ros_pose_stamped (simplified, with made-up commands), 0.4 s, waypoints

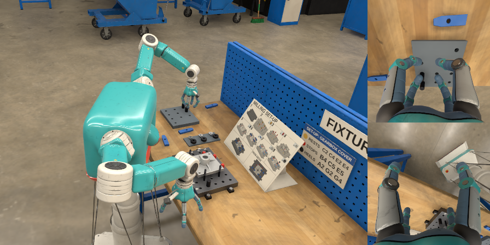R 289 -357 166, -1 0 -100, -17 98 0, 126, tips 0 -73 123, 72 0 123, 0 72 123, -72 0 123. L 288 519 124, 0 0 -100, -29 -96 0, 41, tips 0 27 123, 27 0 123, 0 -27 123, -27 0 123. Base. Camera 287 -1224 1079, -1 85 -53, 100 5 6
right_pose: {position: {x: 0.2887, y: -0.3575, z: 0.1660}, orientation: {x: 0.087, y: -0.996, z: 0.000, w: 0.005}}
right_gripper: {position: 0.1261}
right_thumb: {thumb_x: 0.0000, thumb_y: -0.0726, thumb_z: 0.1232}
right_index: {index_x: 0.0724, index_y: 0.0000, index_z: 0.1233}
right_middle: {middle_x: 0.0000, middle_y: 0.0724, middle_z: 0.1233}
right_ring: {ring_x: -0.0724, ring_y: 0.0000, ring_z: 0.1233}
left_pose: {position: {x: 0.2884, y: 0.5192, z: 0.1239}, orientation: {x: 0.989, y: -0.149, z: 0.001, w: 0.000}}
left_gripper: {position: 0.0407}
left_thumb: {thumb_x: 0.0000, thumb_y: 0.0268, thumb_z: 0.1228}
left_index: {index_x: 0.0270, index_y: 0.0000, index_z: 0.1230}
left_middle: {middle_x: 0.0000, middle_y: -0.0274, middle_z: 0.1228}
left_ring: {ring_x: -0.0272, ring_y: 0.0000, ring_z: 0.1229}
base: {forward: 0.0000, left: 0.0000, turn_left: 0.000}

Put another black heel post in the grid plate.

right_pose: {position: {x: 0.2890, y: -0.3574, z: 0.1652}, orientation: {x: 0.085, y: -0.996, z: -0.001, w: 0.001}}
right_thumb: {thumb_x: 0.0000, thumb_y: -0.0725, thumb_z: 0.1232}
right_index: {index_x: 0.0723, index_y: 0.0000, index_z: 0.1233}
right_middle: {middle_x: 0.0000, middle_y: 0.0723, middle_z: 0.1233}
left_pose: {position: {x: 0.2705, y: 0.6086, z: 0.0934}, orientation: {x: 0.989, y: -0.151, z: 0.000, w: -0.001}}
left_gripper: {position: 0.0405}
left_thumb: {thumb_x: 0.0000, thumb_y: 0.0264, thumb_z: 0.1228}
left_index: {index_x: 0.0279, index_y: 0.0000, index_z: 0.1231}
left_middle: {middle_x: 0.0000, middle_y: -0.0277, middle_z: 0.1228}
left_ring: {ring_x: -0.0276, ring_y: 0.0000, ring_z: 0.1230}
base: {forward: -0.0001, left: 0.0001, turn_left: 0.001}
